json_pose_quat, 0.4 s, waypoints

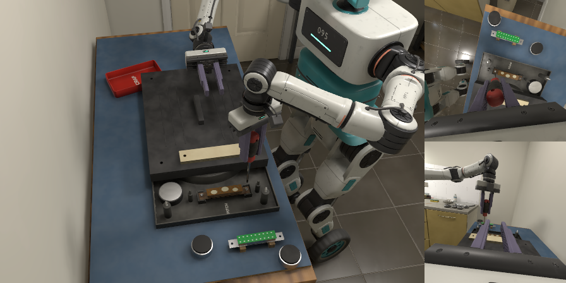R 490 -27 226, 27 96 -5, 96 -27 0, 32. L 498 212 197, 0 0 -100, 99 14 0, 32. Base. Camera 901 807 1020, -30 -61 -74, -90 43 1
{"right": {"position": [0.490, -0.027, 0.226], "rotation": [0.415, -0.579, -0.438, -0.548], "gripper": 0.032}, "left": {"position": [0.498, 0.212, 0.197], "rotation": [0.001, 0.655, 0.756, -0.002], "gripper": 0.032}, "base": [0.000, 0.000, 0.000]}

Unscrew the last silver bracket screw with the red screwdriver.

{"right": {"rotation": [0.416, -0.578, -0.438, -0.549]}, "left": {"position": [0.498, 0.210, 0.235], "rotation": [-0.002, 0.911, 0.412, 0.001], "gripper": 0.018}}
